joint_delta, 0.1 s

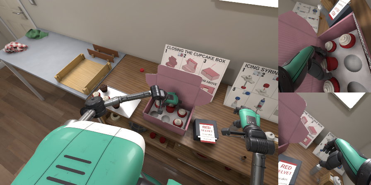R joints 12 52 14 118 54 -62 8, 531 -355 240, 43 7 -90, 89 14 44, 34, tips 15 23 125, 21 71 125, 4 71 125, -12 72 122, -28 74 110. L joints 66 21 -68 84 53 -59 -8, 570 -30 71, 22 12 -97, -48 88 0, 69, tips 15 -5 124, 24 -89 125, 6 -89 125, -10 -40 66, -22 -39 59. Torso joints 300. Base. Camera 32 -150 913, 51 33 -79, 47 -88 -7

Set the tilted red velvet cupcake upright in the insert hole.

R500500500500500500500501t500500500i500500500m500500500r500500500l500500500 L487498496485493519492493t500494500i500506500m500505500r500499500l501500499 B500500500
